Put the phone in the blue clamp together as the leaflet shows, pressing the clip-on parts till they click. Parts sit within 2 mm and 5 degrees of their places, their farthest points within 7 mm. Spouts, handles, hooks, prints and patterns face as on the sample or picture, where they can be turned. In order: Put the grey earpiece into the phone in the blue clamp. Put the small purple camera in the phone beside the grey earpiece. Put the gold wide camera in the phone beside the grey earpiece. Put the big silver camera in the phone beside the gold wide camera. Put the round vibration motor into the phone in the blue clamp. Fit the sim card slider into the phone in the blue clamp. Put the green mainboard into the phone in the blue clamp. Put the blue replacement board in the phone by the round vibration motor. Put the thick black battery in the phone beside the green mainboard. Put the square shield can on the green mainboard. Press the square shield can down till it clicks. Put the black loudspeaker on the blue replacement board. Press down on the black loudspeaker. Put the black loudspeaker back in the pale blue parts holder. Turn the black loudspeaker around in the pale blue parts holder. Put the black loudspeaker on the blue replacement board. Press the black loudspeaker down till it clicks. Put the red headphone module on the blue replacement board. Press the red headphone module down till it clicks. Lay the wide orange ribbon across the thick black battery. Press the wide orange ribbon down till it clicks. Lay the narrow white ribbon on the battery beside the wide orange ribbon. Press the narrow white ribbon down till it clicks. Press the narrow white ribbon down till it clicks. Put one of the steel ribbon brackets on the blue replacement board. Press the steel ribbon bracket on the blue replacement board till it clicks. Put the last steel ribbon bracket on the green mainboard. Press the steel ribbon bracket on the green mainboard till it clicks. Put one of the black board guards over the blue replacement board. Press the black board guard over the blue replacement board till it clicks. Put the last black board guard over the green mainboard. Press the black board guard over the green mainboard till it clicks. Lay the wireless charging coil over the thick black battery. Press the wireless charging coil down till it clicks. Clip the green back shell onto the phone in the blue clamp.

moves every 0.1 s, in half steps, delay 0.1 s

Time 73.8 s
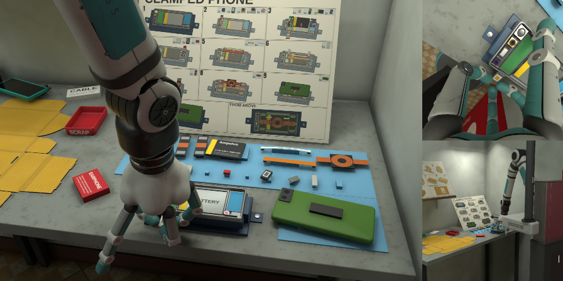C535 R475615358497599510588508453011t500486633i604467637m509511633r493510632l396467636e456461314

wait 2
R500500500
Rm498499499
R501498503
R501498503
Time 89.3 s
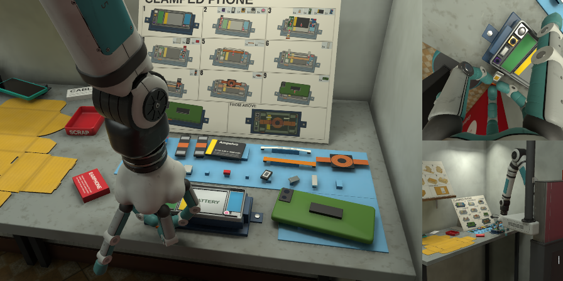C535 R474615357503600507586501448012t500487633i608465634m509512633r492511631l396466636e453460314

R503498499
R501498498496504498500
hold
hold
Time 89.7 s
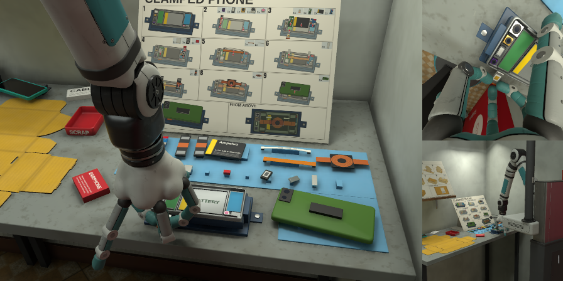C535 R475615358506600503583497444012t500487633i608465634m509512633r492511631l396466636e452460315

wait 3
R501498498
R500498500
R501496503t500501499i499500500m498497497l501500501
hold
R501498503
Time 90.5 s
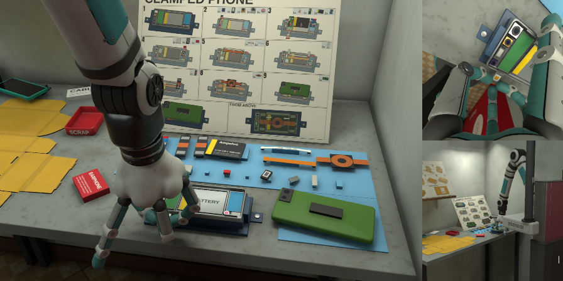C535 R475614358506600503583497444012t500487633i607465634m508512633r492511631l396466636e452460315

Ri497501502l499500499
R501498503m499497498l498500498
R502498501
Rr501500500l501500500
